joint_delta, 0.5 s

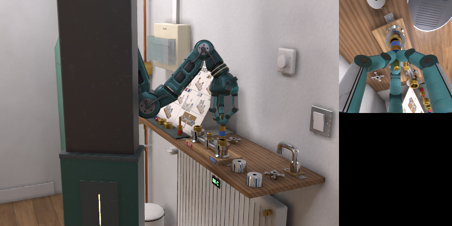R joints 81 11 129 -20 -104 -160, 103 -357 1099, 1 -1 -100, 37 93 0, 2, tips 0 -7 151, 8 5 151, -10 6 152. Torso joints 843. Base. Camera -1248 -334 1458, 96 11 -24, 12 -99 0

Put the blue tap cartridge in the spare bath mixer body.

R520506478529499503523t499522485i470486476m531482473 B500500500
